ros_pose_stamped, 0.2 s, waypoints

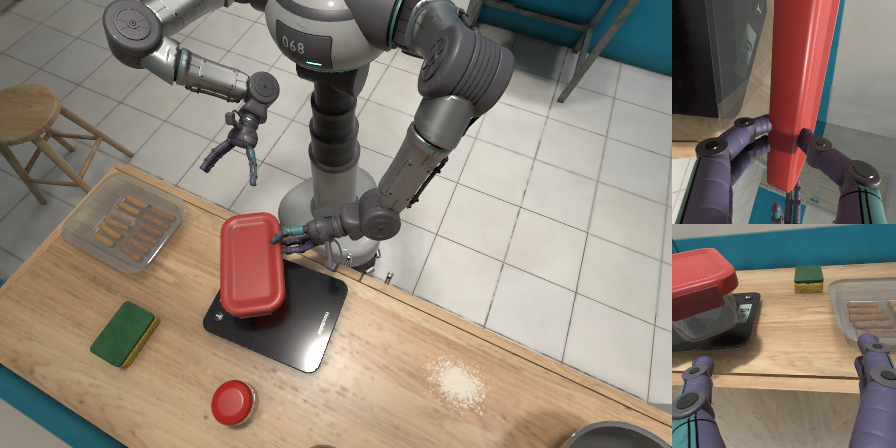R 343 -47 95, 95 12 -29, 12 -99 0, 83, tips 0 -50 96, 8 49 97, -8 49 97. L 428 114 109, 52 -78 -35, 20 -29 94, 11, tips 0 12 95, 8 -10 97, -8 -10 97. Camera 601 305 657, -40 -20 -89, -44 90 0
right_pose: {position: {x: 0.3427, y: -0.0469, z: 0.0953}, orientation: {x: -0.803, y: -0.048, z: -0.593, w: 0.037}}
right_gripper: {position: 0.0832}
right_thumb: {thumb_x: 0.0000, thumb_y: -0.0499, thumb_z: 0.0961}
right_index: {index_x: 0.0076, index_y: 0.0490, index_z: 0.0969}
right_middle: {middle_x: -0.0076, middle_y: 0.0490, middle_z: 0.0969}
left_pose: {position: {x: 0.4284, y: 0.1138, z: 0.1087}, orientation: {x: 0.787, y: 0.239, z: 0.165, w: 0.544}}
left_gripper: {position: 0.0113}
left_thumb: {thumb_x: 0.0000, thumb_y: 0.0121, thumb_z: 0.0951}
left_index: {index_x: 0.0076, index_y: -0.0105, index_z: 0.0968}
left_middle: {middle_x: -0.0076, middle_y: -0.0104, middle_z: 0.0969}

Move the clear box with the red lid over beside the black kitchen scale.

right_pose: {position: {x: 0.3426, y: -0.0469, z: 0.0953}, orientation: {x: -0.802, y: -0.048, z: -0.594, w: 0.037}}
left_pose: {position: {x: 0.4333, y: 0.0786, z: 0.1089}, orientation: {x: 0.805, y: 0.173, z: 0.120, w: 0.555}}
left_gripper: {position: 0.0004}
left_thumb: {thumb_x: 0.0000, thumb_y: -0.0214, thumb_z: 0.0664}
left_index: {index_x: 0.0076, index_y: 0.0196, index_z: 0.0748}
left_middle: {middle_x: -0.0076, middle_y: 0.0205, middle_z: 0.0739}
